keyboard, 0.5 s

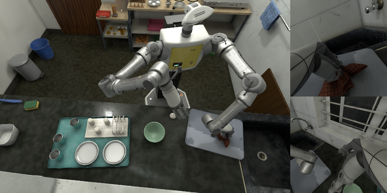R 184 721 382, 45 88 16, 21 7 -98, 104, tips 9 -10 133, 25 112 135, 7 113 135, -11 113 131. L 575 1112 325, 32 91 -27, -95 32 -5, 0, tips 17 -41 134, 26 -56 136, 4 -52 136, -11 -51 129. Base. Camera 1137, -1 86 52, 100 1 0

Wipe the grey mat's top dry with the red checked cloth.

L> d96 s26 q3
